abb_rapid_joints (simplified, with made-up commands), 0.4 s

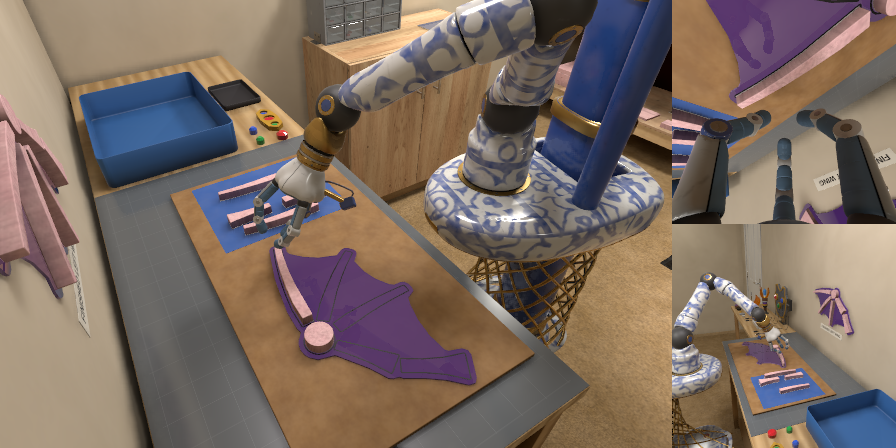R joints -65 41 -72 119 84 38 -90, 575 83 101, 53 8 -85, 71 51 49, 34, tips 0 -26 147, 22 13 147, -21 13 146. Torso joints 466. Camera 630 689 624, -20 -73 -65, -95 30 -4
MoveAbsJ [-64.8,41.3,-71.8,119.0,84.1,37.5,-89.9], v10, fine, tool0;
g_MoveTo 34.5;
Set_thumb [0.0,-25.6,146.9];
Set_index [21.7,12.8,146.7];
Set_middle [-21.4,13.0,146.0];
Set_torso [466.1];

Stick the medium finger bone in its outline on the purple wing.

MoveAbsJ [-57.8,38.1,-72.7,121.9,77.6,38.1,-134.9], v200, fine, tool0;
g_MoveTo 34.4;
Set_thumb [0.0,-26.0,147.2];
Set_index [21.4,12.5,146.6];
Set_middle [-21.5,13.0,146.0];
